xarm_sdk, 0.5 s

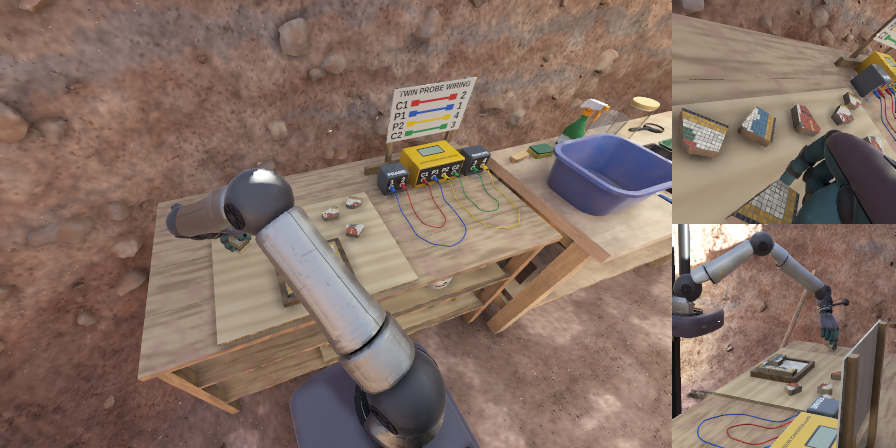R 621 234 91, 0 0 -100, 56 -83 0, 28, tips 15 16 124, 15 74 125, 6 45 63, -10 41 57, -22 41 51. Base. Camera 17 129 783, 62 -23 -75, -34 -94 0
arm.set_servo_cartesian([621.2, 233.5, 91.1, -179.8, -0.1, 34.1])
arm.set_gripper_position(249)
arm.move_thumb(14.9, 16.4, 124.2)
arm.move_index(14.6, 74.4, 125.4)
arm.move_middle(6.5, 44.6, 63.0)
arm.move_ring(-9.6, 41.3, 56.5)
arm.move_little(-21.8, 41.4, 51.4)
base.move(0.0, 0.0, 0.0)

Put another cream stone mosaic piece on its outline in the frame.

arm.set_servo_cartesian([585.9, 184.5, 91.1, -179.9, 0.3, -17.1])
arm.set_gripper_position(117)
arm.move_thumb(16.3, 34.8, 120.6)
arm.move_index(17.1, 55.0, 121.2)
arm.move_middle(6.5, 44.5, 62.9)
arm.move_ring(-10.6, 43.5, 55.4)
arm.move_little(-21.5, 41.4, 51.3)
